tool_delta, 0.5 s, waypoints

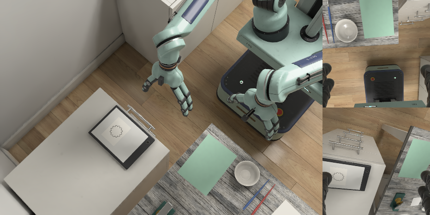R 8 1293 478, -3 95 -31, 84 -14 -52, 152, tips 0 -92 177, 15 90 178, -15 90 178. L 301 1240 392, 0 100 0, -73 0 68, 152, tips 0 92 177, 15 -91 178, -15 -91 178. Camera 1534, -1 95 32, 100 1 0

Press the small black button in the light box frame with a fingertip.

R431549663485475484500m500500500 L500500500
